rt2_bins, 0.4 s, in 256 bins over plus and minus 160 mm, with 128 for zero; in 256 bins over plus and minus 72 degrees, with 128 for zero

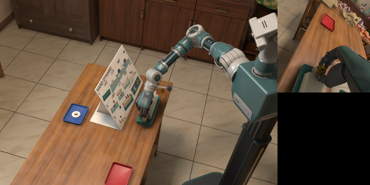R 386 -358 89, -1 -2 -100, 76 65 -2, 17, tips 17 30 125, 24 62 125, 6 62 124, -10 41 57, -22 41 52. Base. Camera 969 752 1481, -31 -64 -70, -92 38 6

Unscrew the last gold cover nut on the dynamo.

0 128 128 128 128 129 195 249 127 129 128 128 128 128 128 128 128 128 129 127 128 129 127 128 128 128
